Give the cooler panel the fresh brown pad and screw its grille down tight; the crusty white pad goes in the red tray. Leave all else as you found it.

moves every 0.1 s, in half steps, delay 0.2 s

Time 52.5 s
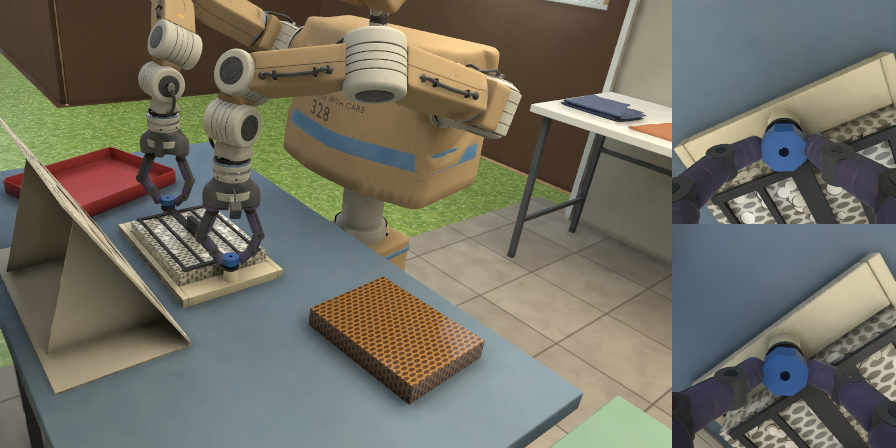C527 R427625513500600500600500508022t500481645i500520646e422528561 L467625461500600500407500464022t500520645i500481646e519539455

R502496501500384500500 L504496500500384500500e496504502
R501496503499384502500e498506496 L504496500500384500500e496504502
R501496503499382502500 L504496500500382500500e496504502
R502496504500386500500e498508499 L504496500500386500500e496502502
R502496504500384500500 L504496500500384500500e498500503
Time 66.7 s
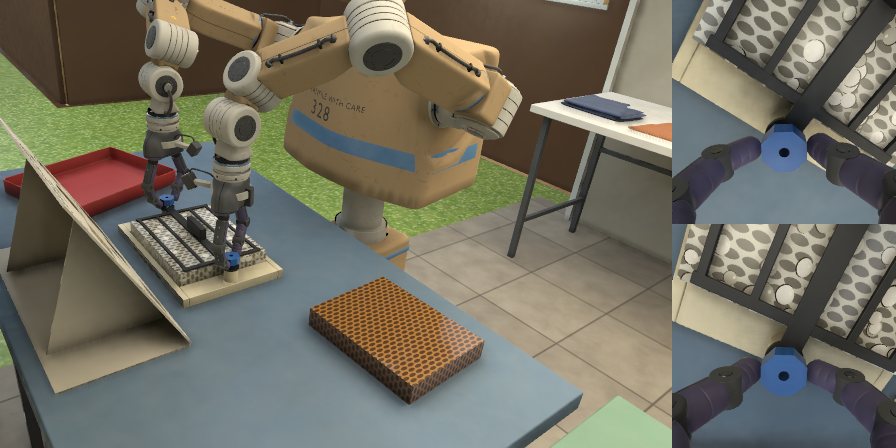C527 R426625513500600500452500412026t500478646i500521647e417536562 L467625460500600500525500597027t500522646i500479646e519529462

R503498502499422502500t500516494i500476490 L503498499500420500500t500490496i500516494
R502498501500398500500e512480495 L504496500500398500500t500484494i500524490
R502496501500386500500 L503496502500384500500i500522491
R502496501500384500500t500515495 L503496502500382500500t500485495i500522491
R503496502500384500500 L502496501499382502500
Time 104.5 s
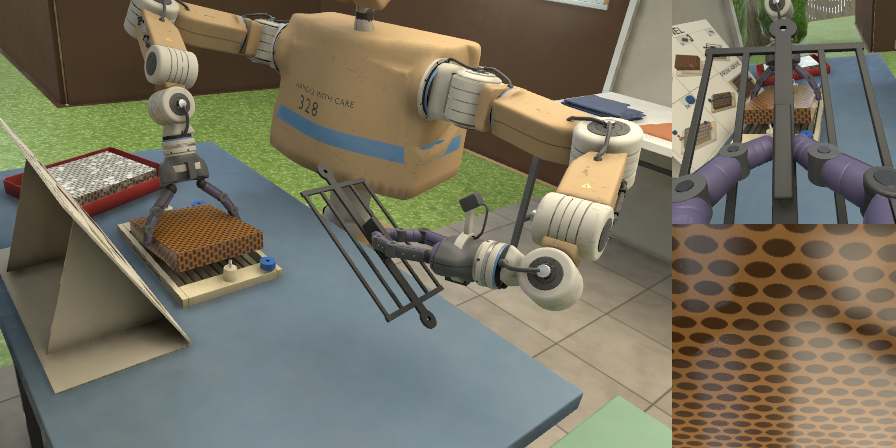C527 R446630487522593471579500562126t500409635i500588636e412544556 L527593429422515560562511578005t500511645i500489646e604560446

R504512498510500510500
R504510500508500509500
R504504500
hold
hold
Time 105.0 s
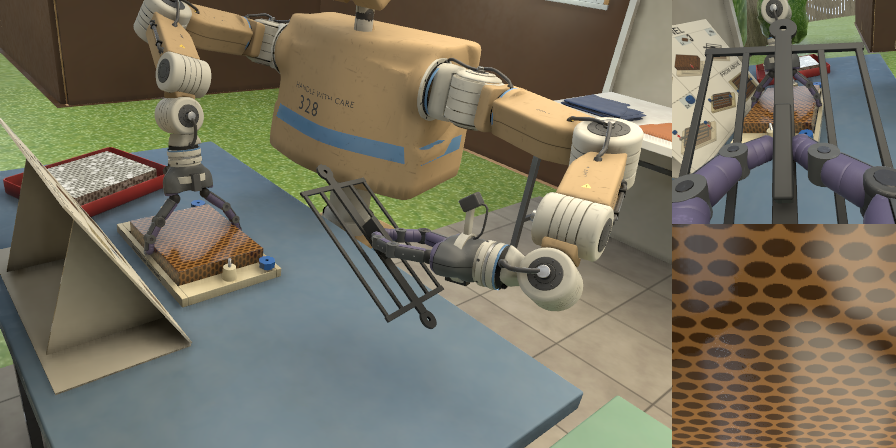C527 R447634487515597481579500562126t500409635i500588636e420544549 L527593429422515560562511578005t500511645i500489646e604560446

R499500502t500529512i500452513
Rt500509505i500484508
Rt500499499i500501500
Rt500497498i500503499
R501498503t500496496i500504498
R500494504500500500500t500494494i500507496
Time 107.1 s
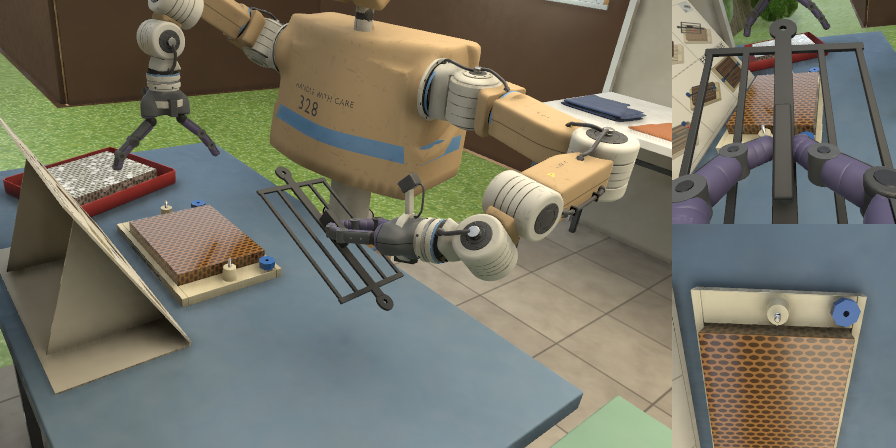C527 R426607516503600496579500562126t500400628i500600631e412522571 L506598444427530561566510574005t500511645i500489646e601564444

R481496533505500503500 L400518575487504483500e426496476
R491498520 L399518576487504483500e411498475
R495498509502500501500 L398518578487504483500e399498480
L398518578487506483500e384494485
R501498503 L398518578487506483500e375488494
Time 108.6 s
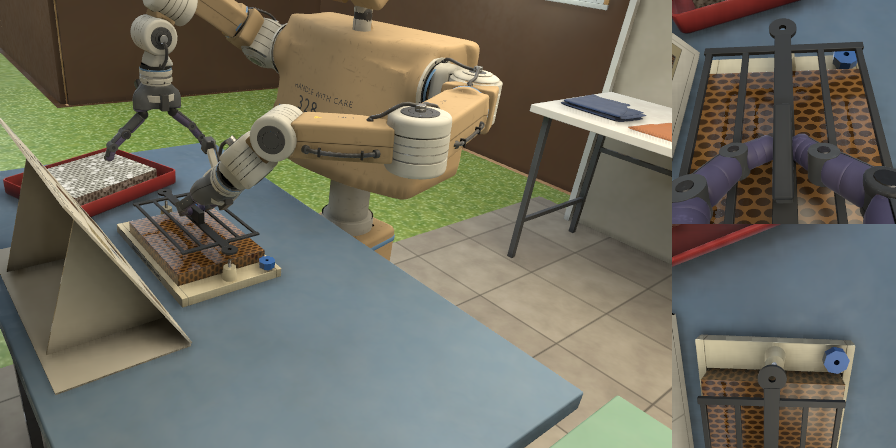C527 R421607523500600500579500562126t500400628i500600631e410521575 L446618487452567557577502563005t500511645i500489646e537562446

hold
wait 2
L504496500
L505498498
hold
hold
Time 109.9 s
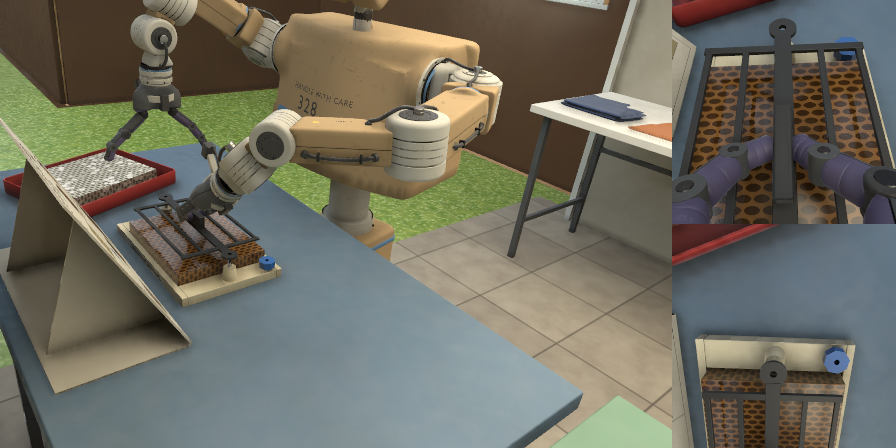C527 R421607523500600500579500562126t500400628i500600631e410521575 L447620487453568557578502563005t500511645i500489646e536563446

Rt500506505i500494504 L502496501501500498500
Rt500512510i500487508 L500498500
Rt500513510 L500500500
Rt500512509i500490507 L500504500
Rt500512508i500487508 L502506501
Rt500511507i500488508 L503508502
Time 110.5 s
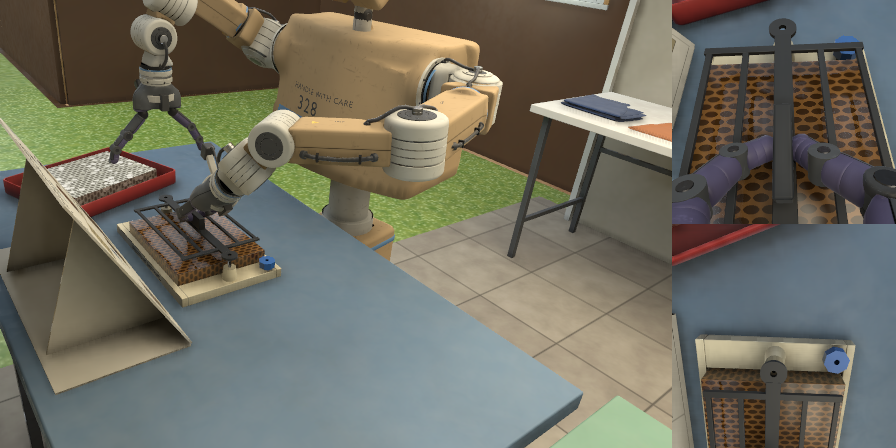C527 R421607523500600500579500562126t500410636i500590637e410521575 L447621487453568557578501563005t500511645i500489646e536563447

Rt500510505i500487506 L503508502
Rt500509503i500488504 L502506501
Rt500507501i500488502 L502506501
Rt500505500i500494501 L502506501
Rt500504500i500495500 L502506504
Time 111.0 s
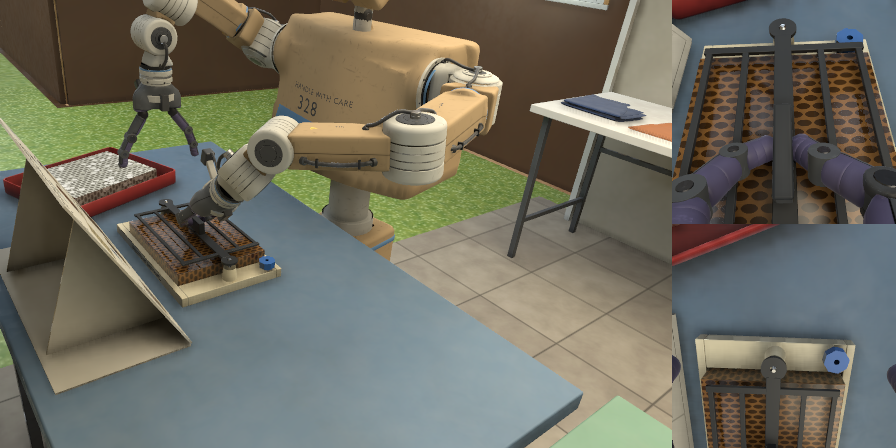C527 R421607523500600500579500562126t500428646i500571646e410521575 L446623487453568557578501563005t500511645i500489646e536565447

Rt500502500i500496500 L502506504
Rt500502500 L503508502
Rt500503500
Rt500503501i500495501 L502496501
Rt500518503i500471502
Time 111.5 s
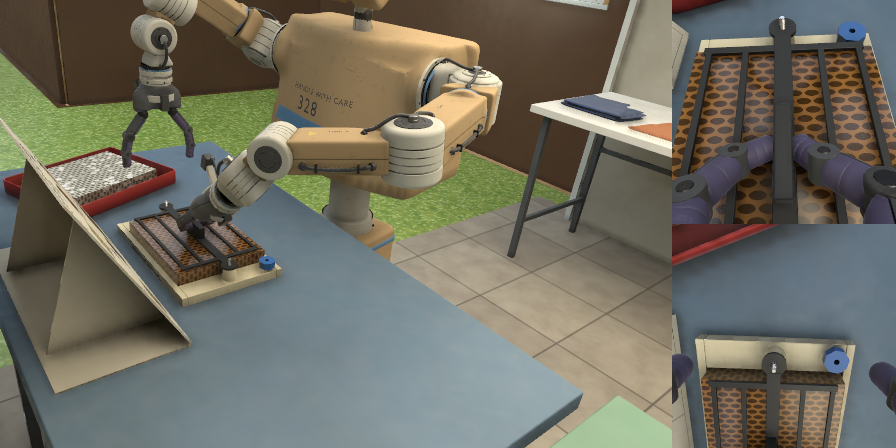C527 R421607523500600500579500562113t500434646i500563647e410521575 L447625487453567557578501563005t500511645i500489646e535566447

Rt500534501i500449495
Rt500541497i500443488
Rt500530494i500460488
Rt500514496i500484496
Rt500466501i500544508
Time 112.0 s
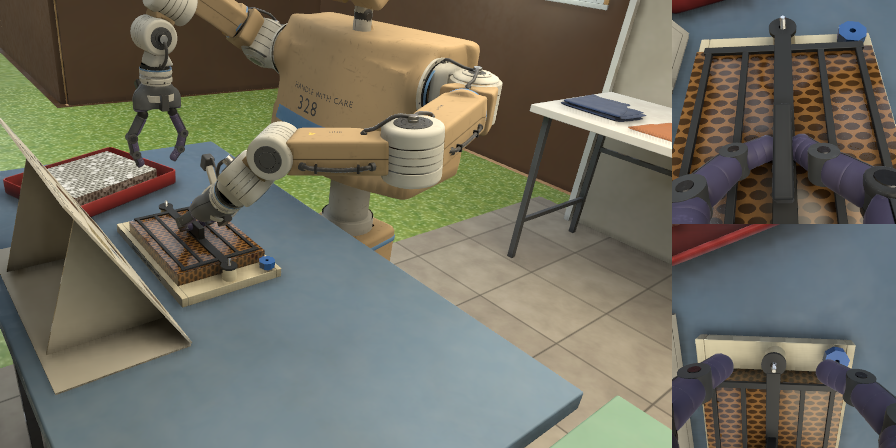C527 R421607523500600500579500562037t500466648i500519645e410521575 L446625487453568557578501563005t500511645i500489646e535566447

Rt500468502i500549508
Rt500464500i500554504
Rt500483498
hold
Rt500496500
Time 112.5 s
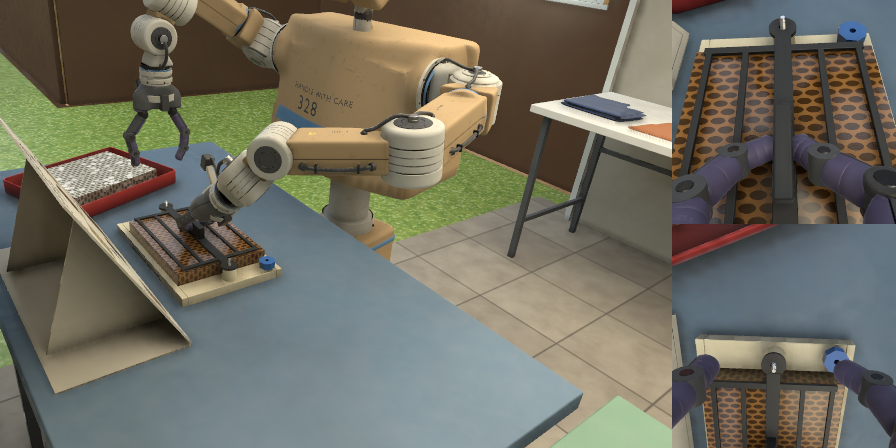C527 R421607523500600500579500562093t500443647i500553648e410521575 L446625487453568557578501563005t500511645i500489646e535566447

hold
hold
R503498502500498500500t500502500i500500499 Lt500474485i500539473
R505498503500482500500t500514500i500489500 Lt500487494i500521490
R510500503500462500500t500513500 Lt500501500i500500501
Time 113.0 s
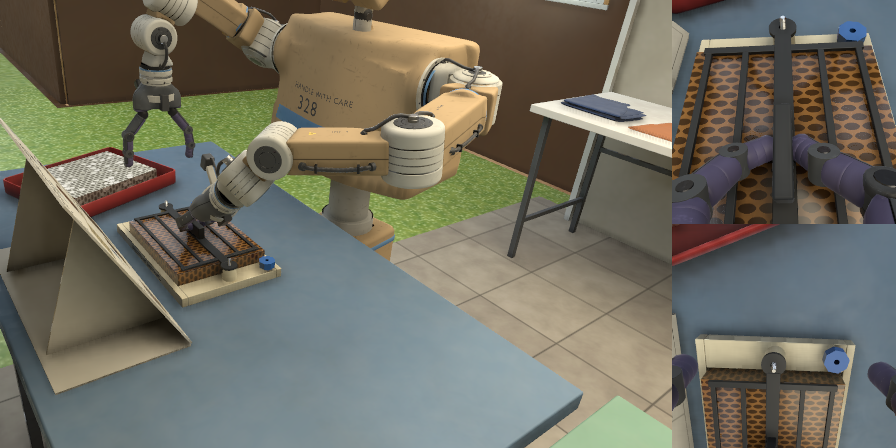C527 R421607523500600500579500562110t500436646i500563647e410521575 L446625487453568557578501563005t500511645i500489646e535566447

R514502503500440500500i500488500 Lt500502500i500498500
R519504504500422500500t500504500i500488500 Lt500504500i500496500
R521504503499406502500t500503500i500488500 L504482500t500511500i500488499
R523506504499398502500t500504500i500488500e514488492 L509464496t500519500i500482499
R525506505500392500500t500506500i500488500 L518444489t500514500i500486500
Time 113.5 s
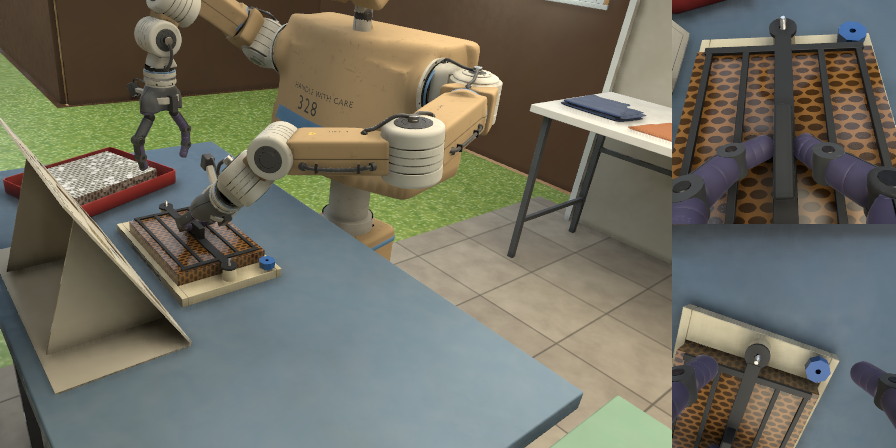C527 R424608523500600500542500591081t500450646i500547647e412520574 L446625487453568557578501563012t500515645i500486646e536565447

R525506505500390500500t500508500i500488500 L526436483496502500500t500507501i500492501
R525506505500392500500t500508500i500494500 L538450482481508494500i500498501
R525506505500392500500t500508500i500495500 L549472482461516487500
R523504504500392500500t500511500i500496500e515488490 L558490482453522482500
R523504504500390500500t500504499i500491498e517488491 L565498479449526480500
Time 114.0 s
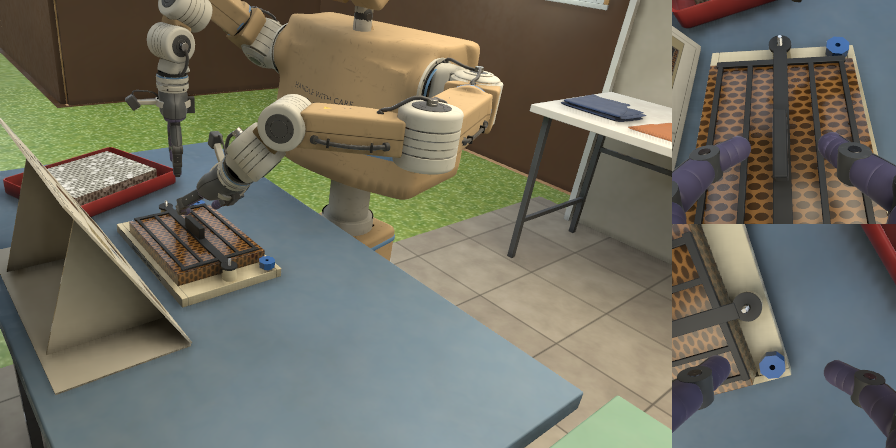C527 R430610524500600500450500587056t500460646i500533647e415518573 L453613483457573552580505560043t500530646i500471647e539554445

R523506504500390500500t500517496i500472491e515490490 L567504478451528477500
R523508504500390500500t500505499i500493499e512494491 L568506477452528475500
R519508504500394500500t500519495i500480493e512494491 L567504478455526474500
R516510504500400500500t500496502i500515504e510496490 L564506481456526473500
R516514504500414500500 L555508485462524474500
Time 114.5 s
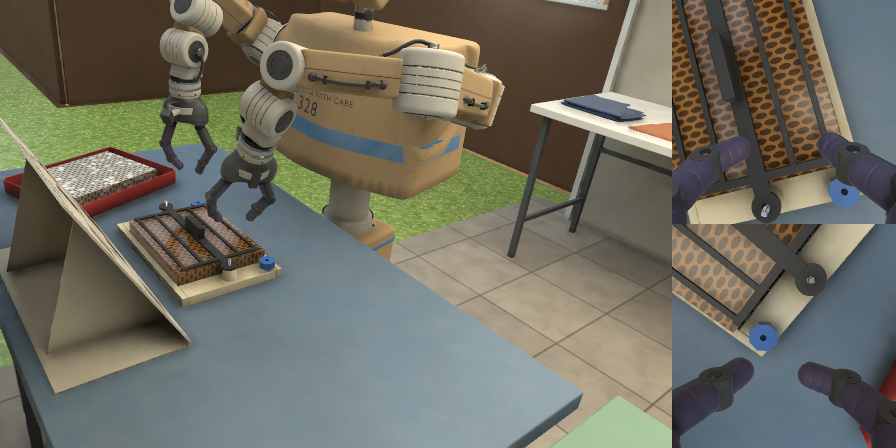C527 R435612524500600500401500517022t500475644i500514642e418515571 L468614477478594526591510539042t500530646i500471647e537540449

R516520504500438500500t500490503 L541510489471520479500e468464540
R512526502500466500500 L527516492483512486500e477478528
R509528500 L516520495492506493500e488492514
R504518500 L508514498
L504504500
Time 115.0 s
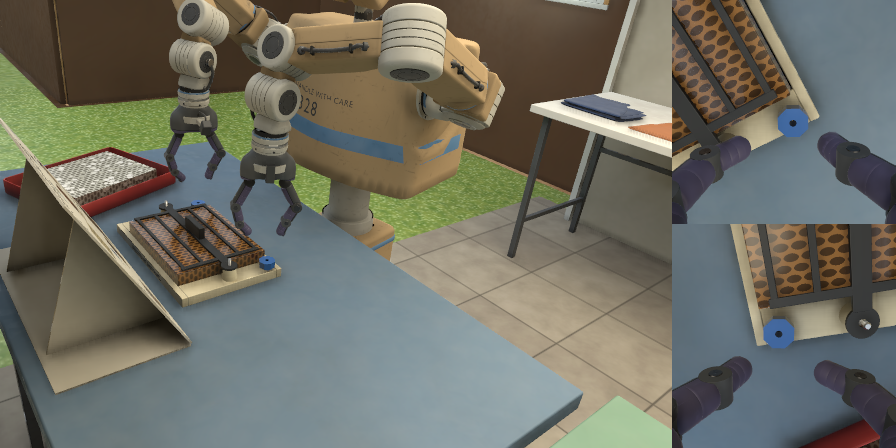C527 R438618525500600500412500453040t500471646i500528646e420516567 L481618472499600500598501520042t500530646i500471647e531530458

hold
hold
R503512502 L502512501
R506528501 L504528500
R507538499 L505538498
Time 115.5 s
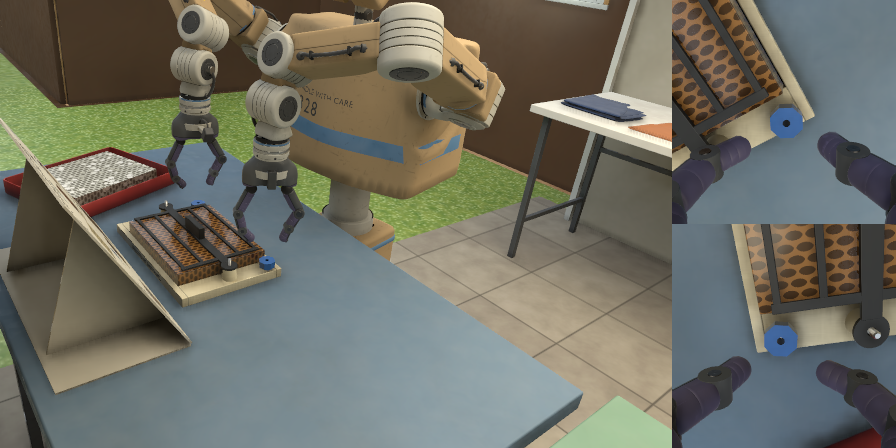C527 R439620525500600500412500453041t500471646i500529646e419517566 L481620472500600500598500519042t500530646i500471647e530531457

R505540498 L504540500
R504536500 L503536502
R503530502 L502530501
R502520501 L502522501
R502512501 L502514501
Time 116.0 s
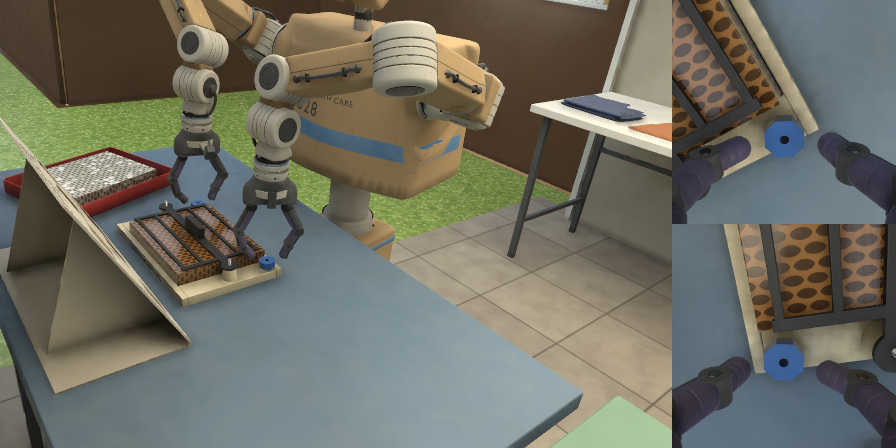C527 R440630525500600500412500453041t500471646i500529646e418524561 L482630472500600500598500519042t500530646i500471647e529537456

R502504501
hold
R501498503
hold
Rt500506500i500495500 Lt500494500i500506500
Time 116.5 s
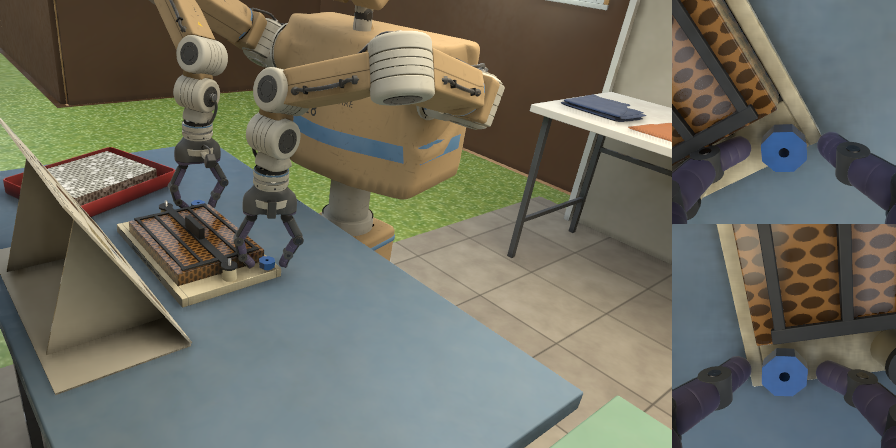C527 R440632525500600500412500453041t500471646i500529646e418525560 L482632472500600500598500519042t500530646i500471647e528539455

Rt500501500i500499500 Li500511500
R501498503t500506498i500491498 Lt500494500i500505500
Rt500505500i500496500 L502498501t500494500i500505500
Rt500504501 Lt500496499i500504499
R502498501t500502501i500498501 Lt500492497i500512496
Rt500503501i500497501 Lt500496499i500505499
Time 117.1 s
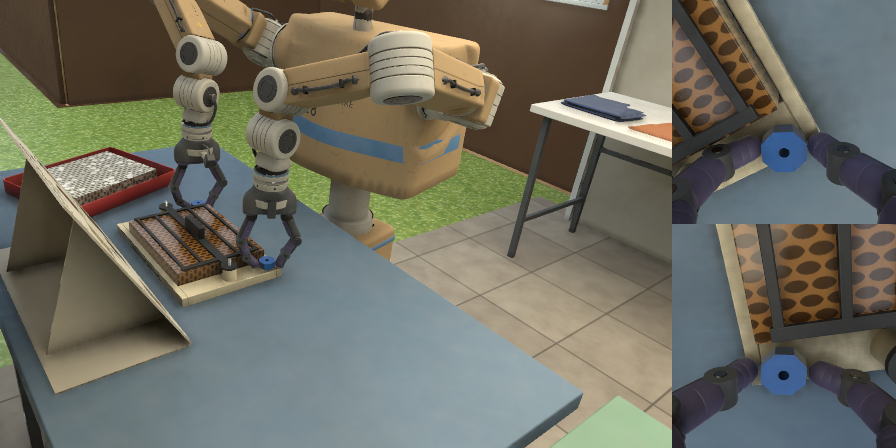C527 R439633525500600500412500453029t500476645i500522645e418525560 L482632472500600500598500519028t500523646i500478647e528539455

Rt500502499i500499500 Lt500490497i500513496
R502496501t500508497i500490497 L502496501t500485495i500521492
R502488501t500514495i500481493 L502488501t500483494i500524490
R502478501t500516494i500477490 L502476501
R501464503 L502462504
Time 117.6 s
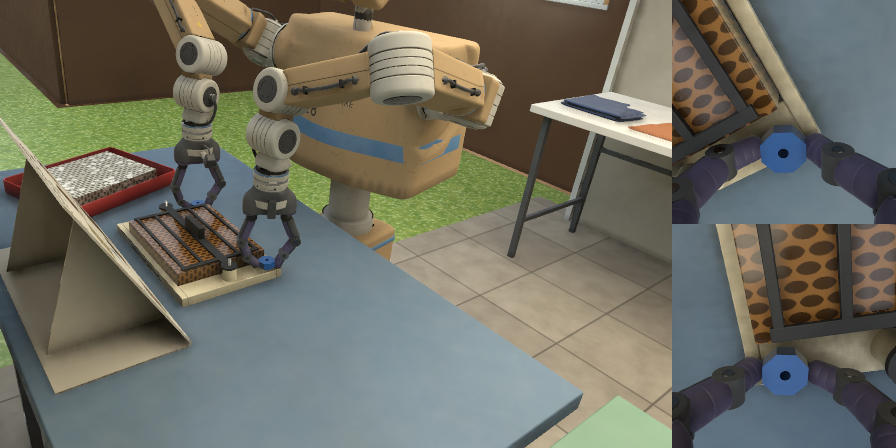C527 R439633525500600500412500453025t500480646i500521646e418525560 L482632471500600500598500519022t500520646i500480646e528539455

R499450502t500515494i500477490 L501450503i500524490
R493438496i500477491 L493438496498494499500e502462517
R485434487501502498500 L482436487500482500500e496464523
R466444474501504498500 L463444477500458500500
R456462464500506500500 L449462469500438500500
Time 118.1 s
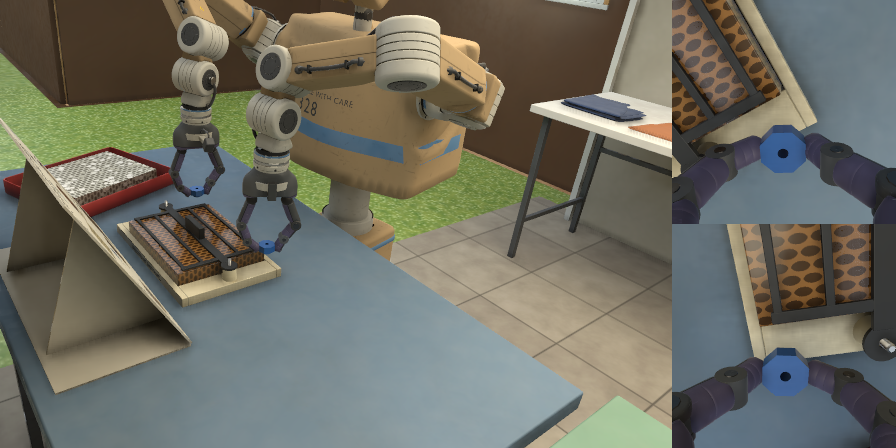C527 R439623524500600500412499453022t500481645i500520646e419519565 L481623471499600500598501521022t500519646i500481646e530533457

R453474462500506500500e510496490 L447474468500436500500
R459482467500506500500 L456484473500446500500e460504535
R468486475 L468486480500458500500e467500534
R479490484499504502500 L477490487499470502500e474502526
R491494492 L488494493
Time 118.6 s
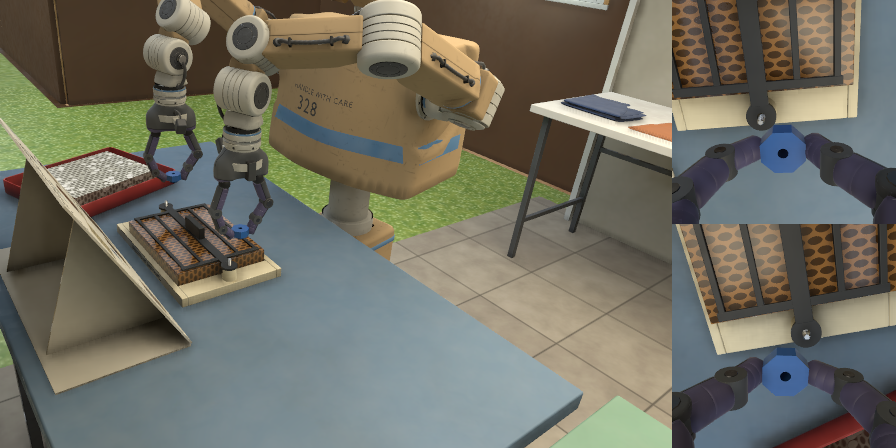C527 R428613516501600500409501458022t500481645i500520646e421516566 L469613464500600501578499562022t500519646i500481646e523531464

hold
hold
hold
hold
hold
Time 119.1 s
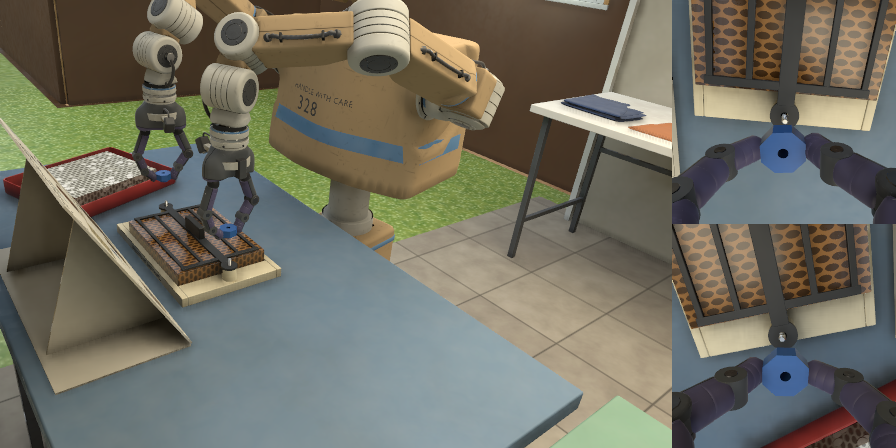C527 R425612513500600500409500459022t500481645i500520646e421517565 L466612462500600500570500572022t500519646i500481646e520530467

hold
R503498499
hold
L503498502500498500500
hold
R503498502
R503508502 L504508500
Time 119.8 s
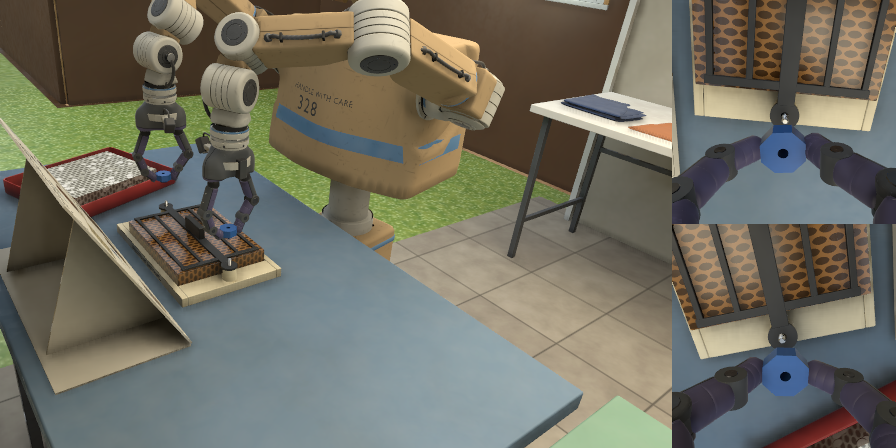C527 R425613513500600500409500459022t500481645i500520646e421517565 L466612462500600500569500572022t500519646i500481646e520530467

R503520502 L506522501
R504532500 L507534499
R506538501 L506536501
R505534503 L506532501
R502524504 L503524502
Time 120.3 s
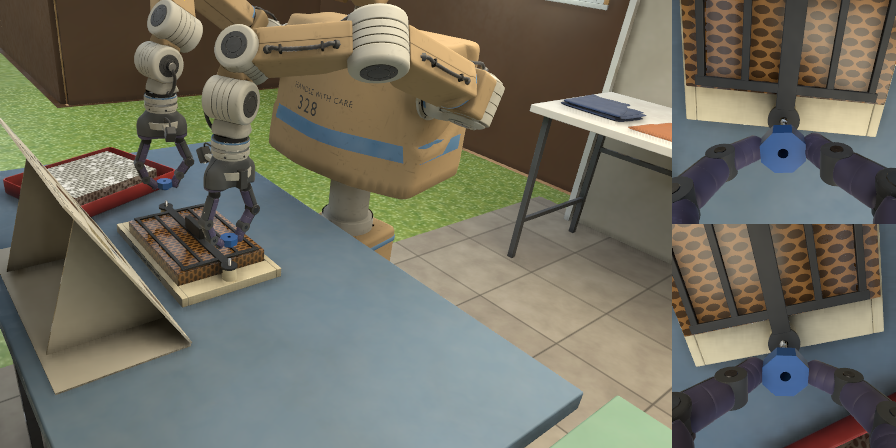C527 R426618513500600500409500459022t500481645i500520646e420519563 L466618461500600500569500572022t500519646i500481646e520533466

R502510501 L503512502
hold
hold
hold
L502498501
R502498501
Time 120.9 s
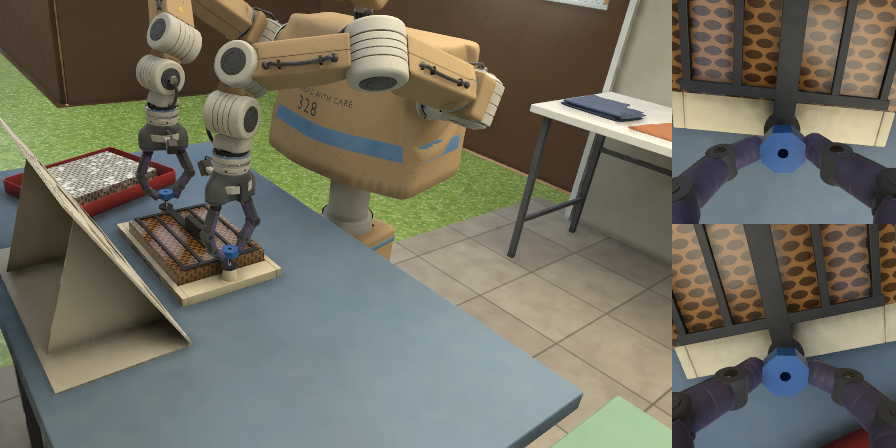C527 R426622513500600500409500459022t500481645i500520646e419522561 L467622461500600500569500572022t500519646i500481646e520536464

R502502501 L502502501
R501506503 L503506502
R501508503 L503508502
R503510502 L503510502
R503508502 L502508501
R502504501
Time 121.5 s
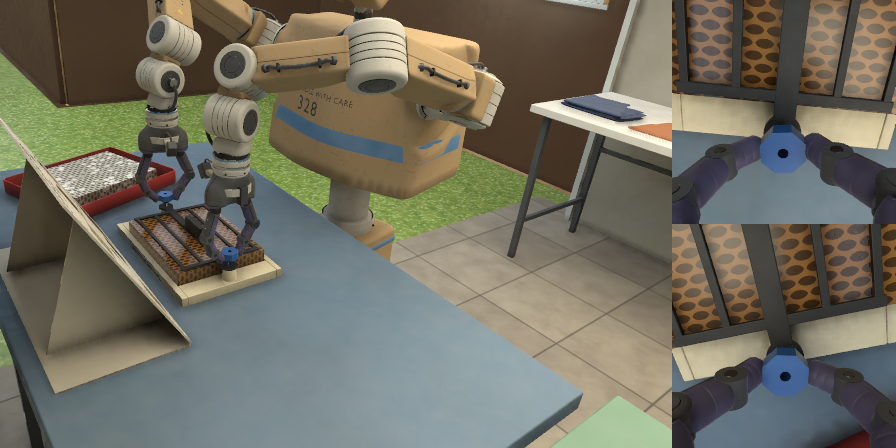C527 R426624513500600500409500459022t500481645i500520646e419523561 L467624461500600500569500572022t500519646i500481646e520537464

hold
L503498502
hold
hold
R503498499500522500500 L502498501500524500500
R503498499500550500500 L502498501500552500500
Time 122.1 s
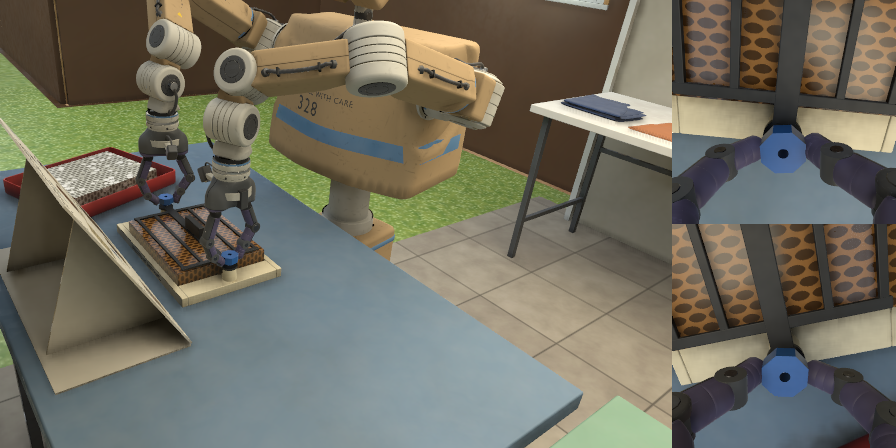C527 R426625513500600500409500459022t500481645i500519646e419524561 L467625461499600500569500572022t500519646i500481646e519538463

R503498499500582500500 L502498504498582499500e498484512
R502498501500606500500 L502498504500604500500
R502498501500616500500 L502498504500614500500
R502498501500620500500 L502500504500618500500
R502500501500620500500 L502498504500620500500
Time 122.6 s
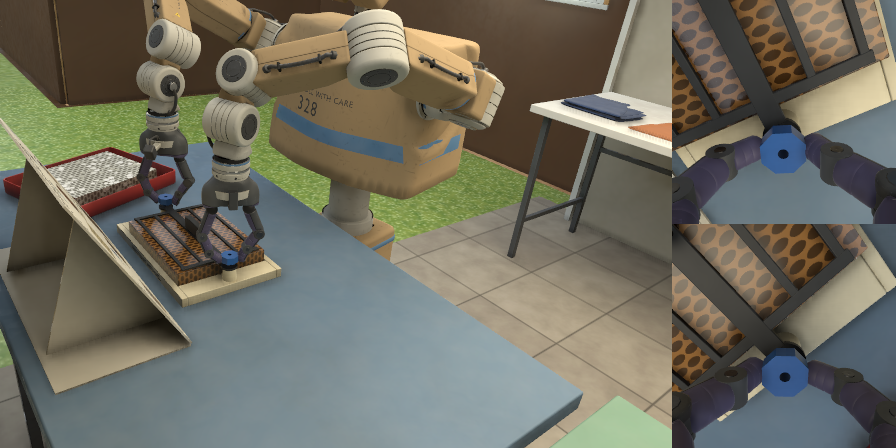C527 R426625513500600500402500520022t500481645i500520646e416527561 L467625461500600500598500518022t500519646i500481646e519535465

R502498501500618500500 L502498504500618500500e497498505
R502498501500616500500 L502498504500618500500e497506501
R502500501500620500500 L503500502500620500500e497510498
R502498501500620500500 L503498502500618500500e496508500
R502498501500620500500 L503498502500620500500i500522491
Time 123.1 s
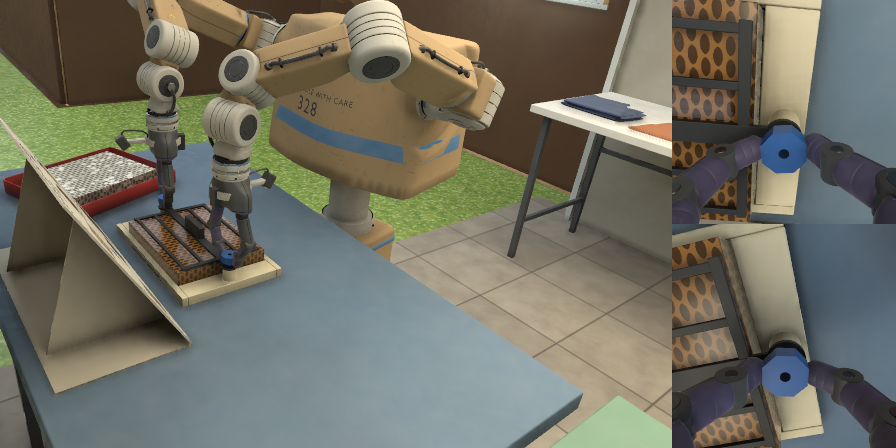C527 R426625513500600500479500598022t500481645i500520646e412533561 L467625461500600500556500417021t500519646i500481646e519533467

R502498501500620500500e496518495 L503500502499620502500e496502502
R501500503500618500500e500506496 L503500502499618502500e497506501
R501500503500618500500 L503498502500616500500e496508500
R501498503500618500500e500504496 L503498502498618499500e495506502
R501498503500618500500e503500495 L503500502498618499500e497506501
